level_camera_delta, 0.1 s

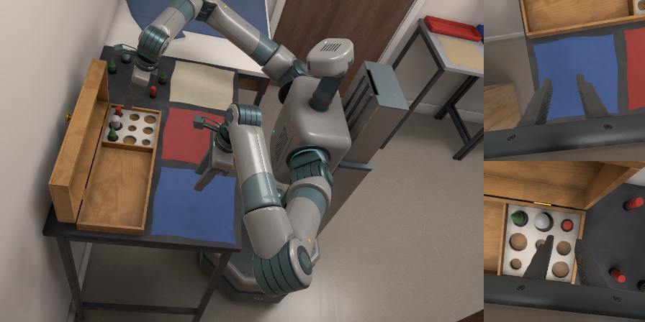R -159 955 978, -25 97 -1, -2 0 100, 38. L 87 875 640, -24 97 0, -2 0 100, 44. Base. Camera 1054, 18 76 63, 97 -23 0

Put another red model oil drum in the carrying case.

R525501557500500499499 L500500500500500500500 B500500500
